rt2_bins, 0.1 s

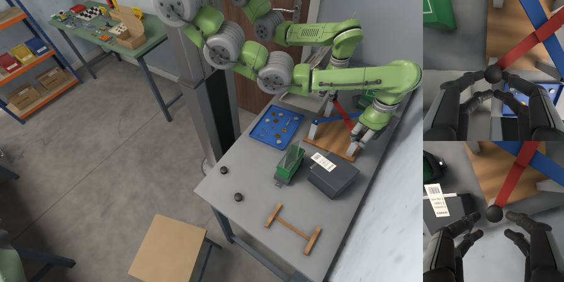R 596 24 138, 0 0 -100, 28 96 0, 42, tips 19 -29 146, 18 29 147, -18 28 146, -18 -28 146. L 406 175 132, 0 0 -100, 8 -100 0, 26, tips 18 20 147, 18 -22 147, -18 -7 142, -18 8 143. Base. Camera 601 -597 817, -51 36 -78, 74 65 -18

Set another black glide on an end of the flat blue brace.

0 124 120 135 128 128 131 170 128 128 128 128 128 128 128 128 128 128 128 128 128 128 128 128 128 128 233 128 126 128 128 130 127 128 131 127 128 125 127 128 128 128
